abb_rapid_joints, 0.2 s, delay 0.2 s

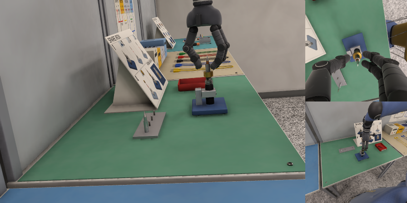R joints 141 24 -110 125 -64 39 22, 538 -22 156, 0 0 -100, -98 19 0, 33, tips 0 -28 177, 15 28 178, -15 27 178. Torso joints 460. Base. Camera 353 1046 337, 33 -91 -26, -95 -31 -11
MoveAbsJ [141.0,24.4,-110.2,125.3,-64.3,38.7,22.4], vmax, fine, tool0;
g_MoveTo 33.0;
Set_thumb [0.0,-28.1,176.8];
Set_index [15.2,27.6,178.3];
Set_middle [-15.2,27.2,178.1];
Set_torso [460.3];
Set_base [0.0,0.0,0.0];

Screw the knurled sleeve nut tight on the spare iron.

MoveAbsJ [143.0,23.3,-112.7,125.3,-61.3,39.4,-21.9], vmax, fine, tool0;
g_MoveTo 33.1;
Set_thumb [0.0,-28.2,176.8];
Set_index [15.2,26.6,178.3];
Set_middle [-15.2,28.0,178.0];
